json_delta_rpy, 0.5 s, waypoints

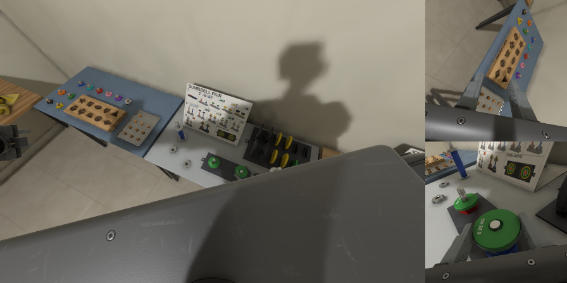R 295 -231 65, 87 35 -34, 38 -93 1, 70. L 538 609 393, 65 28 -71, 76 -25 60, 40. Base. Head -14 62. Camera 113 -15 860, 46 -11 -88, -24 -97 0

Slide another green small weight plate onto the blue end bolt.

{"right": {"position": {"x": -0.7, "y": 0.9, "z": -35.9}, "rotation": {"roll": 0.0, "pitch": -0.1, "yaw": -0.4}, "grip": 0.77}, "left": {"position": {"x": -0.1, "y": 0.1, "z": 0.1}}, "base": {"forward": 0.2, "left": 0.0, "turn_left": 0.0}}
